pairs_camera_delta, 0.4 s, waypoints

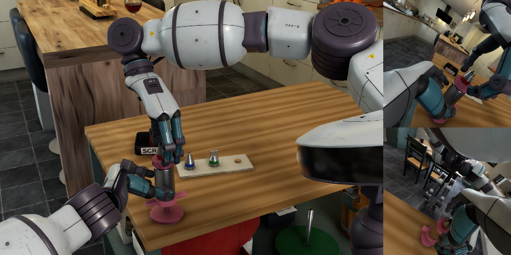R -60 46 972, 3 90 44, 43 39 -82, 67, tips 21 14 153, 30 102 155, 5 102 155. L -81 131 1001, 71 17 68, 61 33 -72, 64, tips 21 -16 153, 30 -100 155, 6 -101 155. Camera 647, -3 -90 -44

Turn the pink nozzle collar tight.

R: position x=+20 y=-59 z=-51 rotation rx=+0.1 ry=+0.0 rz=-0.1 grip=+8 thumb thumb_x=+0 thumb_y=-4 thumb_z=+0 index index_x=+0 index_y=+4 index_z=+0 middle middle_x=+0 middle_y=+4 middle_z=+0 | L: position x=-48 y=-11 z=-46 grip=+12 thumb thumb_x=+0 thumb_y=+6 thumb_z=+0 index index_x=+0 index_y=-6 index_z=+0 middle middle_x=+0 middle_y=-6 middle_z=+0
